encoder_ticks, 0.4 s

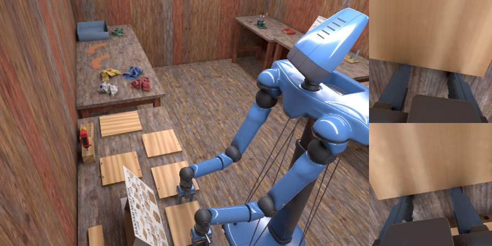R joints -15 24 75 -1 -99 -73, 565 -93 18, 0 -2 -100, 100 -4 0, 54. L joints -5 24 76 -1 -99 -88, 577 179 18, 0 1 -100, -100 4 0, 54. Torso joints 639. Base. Camera 892 838 1300, -26 -76 -60, -95 31 2
1882,2322,2902,2038,917,1216,54,1996,2316,2912,2041,917,1048,54,639,0,0,2048

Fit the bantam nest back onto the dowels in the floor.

1876,2325,2928,2048,893,1222,54,1991,2318,2940,2048,887,1054,54,639,0,0,2048
